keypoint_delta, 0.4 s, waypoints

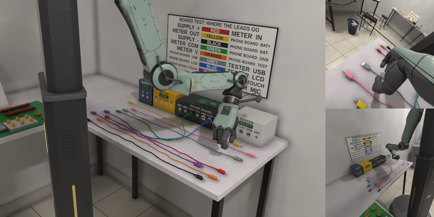R 275 603 1115, 9 100 -1, -55 4 -83, 19, tips 23 30 129, 23 83 130, 8 53 89, -13 48 80. Base. Camera 643, 1 38 93, 100 -3 0

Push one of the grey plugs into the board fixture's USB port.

R508508495495503496483500493t500500500i500500500m500500500r500500499 B500500500
